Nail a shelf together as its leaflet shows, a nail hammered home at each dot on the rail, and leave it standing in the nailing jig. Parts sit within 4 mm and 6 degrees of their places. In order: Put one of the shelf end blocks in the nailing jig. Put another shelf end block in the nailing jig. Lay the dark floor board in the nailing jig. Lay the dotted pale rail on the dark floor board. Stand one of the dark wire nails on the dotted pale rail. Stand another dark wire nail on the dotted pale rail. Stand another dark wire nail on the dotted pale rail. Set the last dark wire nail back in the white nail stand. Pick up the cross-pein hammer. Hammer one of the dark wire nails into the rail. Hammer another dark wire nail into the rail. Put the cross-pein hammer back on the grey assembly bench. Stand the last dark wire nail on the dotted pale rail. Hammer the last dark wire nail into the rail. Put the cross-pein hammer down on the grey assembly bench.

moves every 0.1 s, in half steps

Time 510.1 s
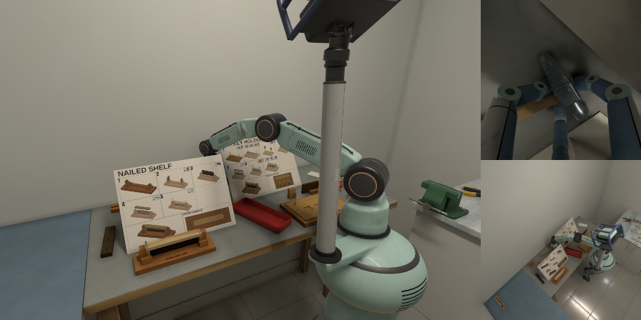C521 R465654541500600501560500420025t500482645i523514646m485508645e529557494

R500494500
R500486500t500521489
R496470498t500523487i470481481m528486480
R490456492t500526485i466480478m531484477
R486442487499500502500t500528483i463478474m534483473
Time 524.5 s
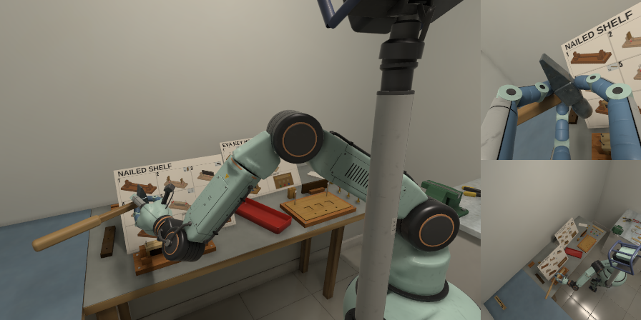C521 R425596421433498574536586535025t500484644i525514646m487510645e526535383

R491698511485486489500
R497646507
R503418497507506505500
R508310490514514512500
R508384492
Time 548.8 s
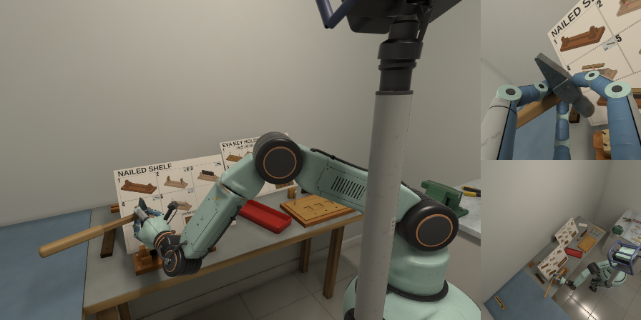C521 R421619428432498573525593526025t500483645i527510646m489510644e519549386

R501546503497496497500
R504330491515512511500
R508328490513512510500t500529482i458482472m530479472
R506454496501504503500
R495628507490492494500
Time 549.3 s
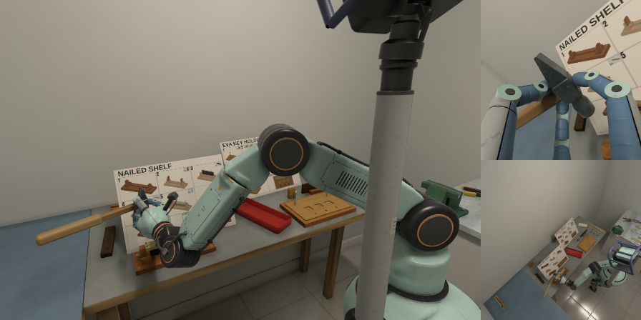C521 R421605427434493575522593528025t500482645i527509646m489509644e521544386

R491708511483484489500
R498544504497496497500
R506326492513512510500
R509328489513512510500
R504454495503504503500
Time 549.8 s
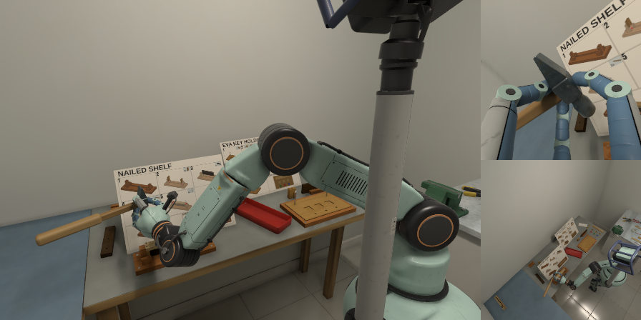C521 R422601427435492576522593530025t500482645i528509646m489510644e521543386

R492626508490492494500
R493706512483484489500
R501546503496496498500
R506326492513512510500
R508328490513512510500
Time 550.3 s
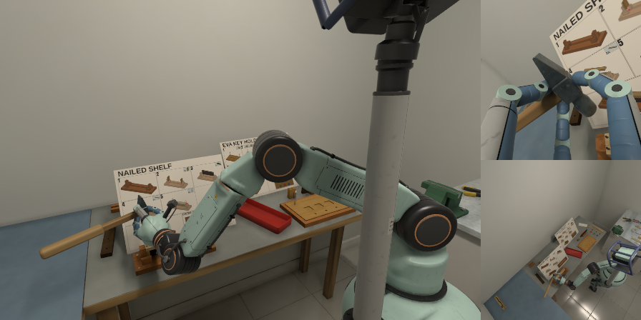C521 R421603427434492575522593529025t500482645i528509646m490510644e519547386

R503450497503504503500
R493628506490492494500
R492708510483484489500
R501546503497496497500
R506328492515512511500
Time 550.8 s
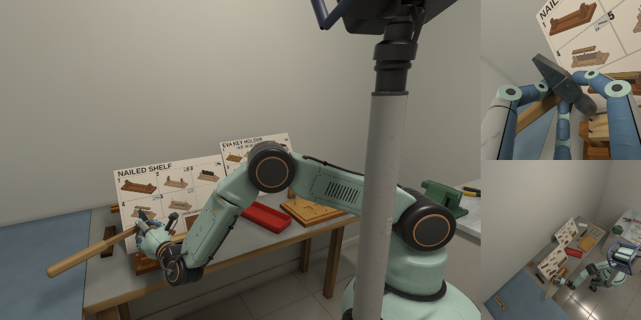C521 R420616428432496573524593527025t500483645i529508646m490510644e517554387

R508330490512512512500
R503452497503504503500
R494626508490492494500
R494708510483484489500
R499544502496496498500
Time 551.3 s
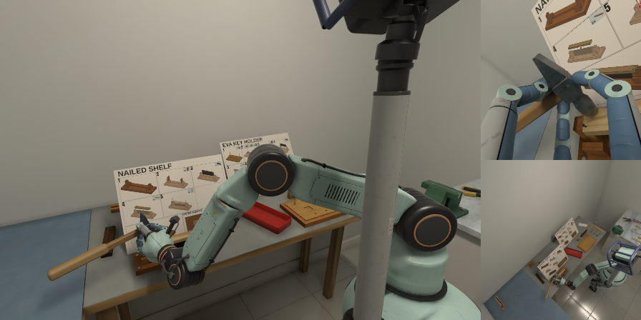C521 R420626428430499572525593525025t500481646i529507646m491509643e516556388

R506328492513512510500
R508330490513512510500
R503454497503504503500
R493626506490492494500
R494708510483484489500
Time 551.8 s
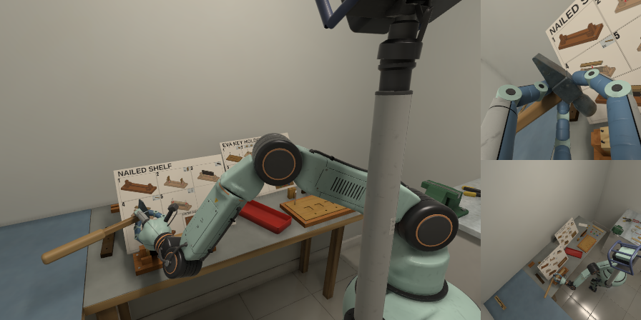C521 R421620428432498573525593526025t500483645i529508646m490510644e518549386

R501540503496496498500
R506330492513512510500
R506328490513512510500
R503454497503504503500
R494624508490492494500
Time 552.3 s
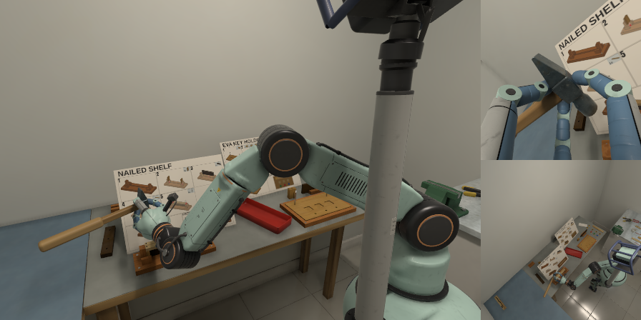C521 R421605427434493575522593529025t500482645i529508646m491510644e521544386

R494708510483484489500
R501548503497496497500
R506338492513510510500
R516368492504506506500
R522506498490494494500
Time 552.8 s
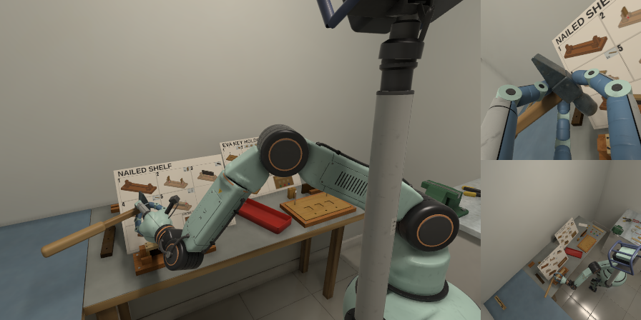C521 R423608427432496574524593526025t500483645i529508646m491511644e521544386

R511550505490492492500
R501518503496496498500
hold
R503496499
hold
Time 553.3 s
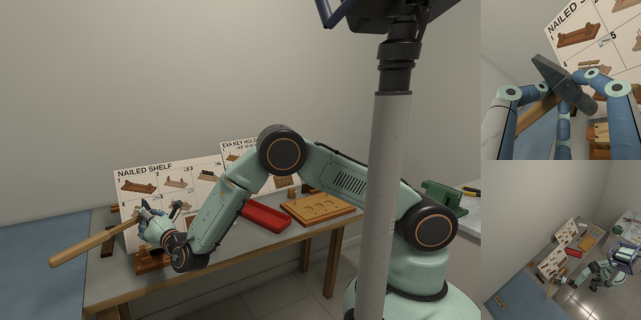C521 R424612427430500572525594525025t500483645i529508646m491511644e521544387

hold
R499454476505508513500
R500416454509514525500
R501436461507510520500
R499498487500502506500
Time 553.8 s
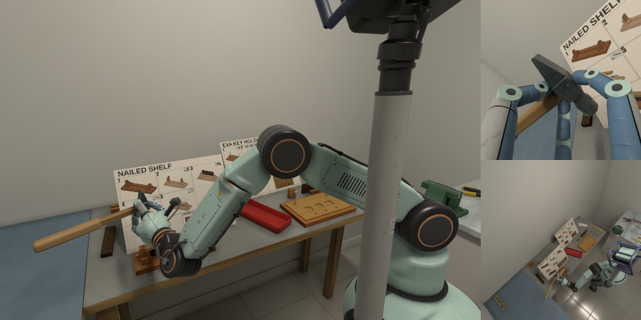C521 R424601421436489576515595527025t500483645i529508646m491511644e521543382

R497628507490490494500
R497706512483484489500
R499542502497496497500
R504336491513512510500
R508332492512512512500t500527483i455484471m527476472
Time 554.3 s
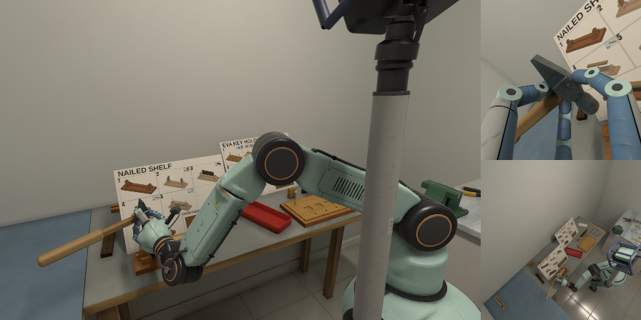C521 R423609421434491575516595526025t500483645i530507646m492512643e519547383

R504456500501504503500
R493626506490490492500
R494710508484484487500
R501540503496498498500
R505332493512512512500
